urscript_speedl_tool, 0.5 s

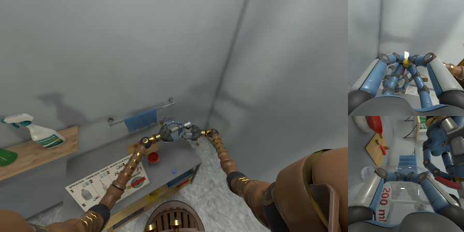R 47 819 566, -100 4 7, 2 -69 72, 4, tips 0 -18 174, 5 -4 173, -5 5 173, -19 1 171. L 57 701 534, 87 2 49, 24 -88 -40, 23, tips 0 21 179, 21 0 179, 0 -22 179, -21 0 179. Base. Camera 1039, 0 73 68, 100 0 0

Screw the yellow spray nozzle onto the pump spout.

speedl(in_tool([0.000, 0.000, 0.000, 0.00, 0.00, 0.00]), a=5) # right
rq_move(255) # right
set_thumb([0.000, 0.000, 0.000]) # right
set_index([0.000, 0.000, 0.000]) # right
set_middle([0.000, 0.000, 0.000]) # right
set_ring([0.000, 0.000, 0.000]) # right
speedl(in_tool([0.000, 0.000, 0.005, 0.00, 0.00, 0.00]), a=5) # left
rq_move(254) # left
set_thumb([0.000, -0.007, -0.001]) # left
set_index([-0.010, 0.000, -0.002]) # left
set_middle([-0.001, 0.012, -0.002]) # left
set_ring([0.012, 0.000, -0.002]) # left
set_base([0.000, 0.000, 0.000])
